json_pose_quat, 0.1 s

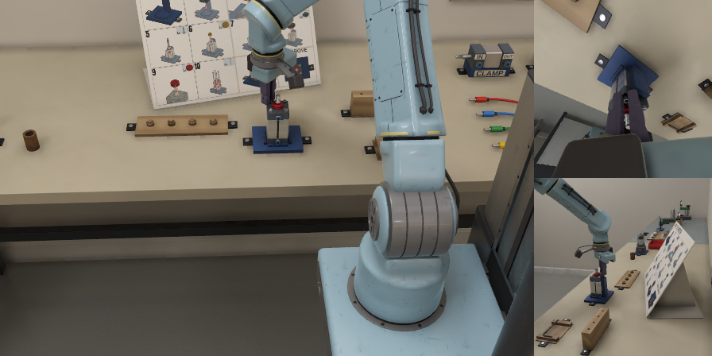R 259 -468 109, 0 0 -100, -66 -75 0, 7. Camera 323 706 901, -4 -75 -66, -100 5 1
{"arm": {"position": [0.259, -0.468, 0.109], "rotation": [0.001, -0.936, 0.352, -0.001], "gripper": 0.007}}

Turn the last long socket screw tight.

{"arm": {"position": [0.258, -0.471, 0.109], "rotation": [0.001, -0.820, 0.572, -0.001], "gripper": 0.000}}
